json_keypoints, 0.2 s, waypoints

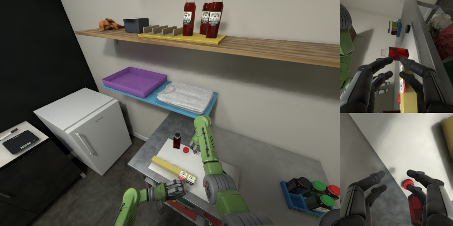R 603 -205 102, 6 -5 -100, -50 86 -7, 46, tips 18 -31 147, 18 31 146, -18 31 147, -18 -31 146. L 361 -76 91, 17 -98 -10, -14 8 -99, 15, tips 19 16 147, 18 -15 147, -18 -15 147, -18 15 146. Base. Camera 118 -3 825, 76 -2 -65, -3 -100 0
{"right": {"points": [596.7, -199.7, 222.2, 619.8, -233.7, 104.7, 586.9, -176.9, 100.2], "thumb": [18.0, -30.9, 146.5], "index": [18.4, 30.9, 146.4], "middle": [-18.4, 30.9, 146.5], "ring": [-18.4, -31.2, 146.4]}, "left": {"points": [340.0, 41.3, 103.4, 358.5, -74.8, 73.6, 363.3, -77.7, 108.2], "thumb": [18.6, 15.6, 146.9], "index": [18.4, -15.4, 146.8], "middle": [-18.4, -15.5, 146.7], "ring": [-18.4, 15.4, 146.5]}, "base": [0.0, 0.0, 0.000]}

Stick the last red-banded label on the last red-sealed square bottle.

{"right": {"points": [620.3, -149.2, 206.0, 654.9, -174.6, 89.2, 603.3, -134.5, 83.6], "thumb": [18.0, -30.0, 146.5], "index": [18.4, 30.9, 146.3], "middle": [-18.4, 31.0, 146.5], "ring": [-18.4, -30.3, 146.4]}, "left": {"points": [337.6, 38.1, 100.6, 355.0, -78.2, 71.0, 359.9, -81.0, 105.6], "thumb": [18.6, 14.9, 146.9], "index": [18.4, -15.3, 146.8], "middle": [-18.4, -15.4, 146.8]}}
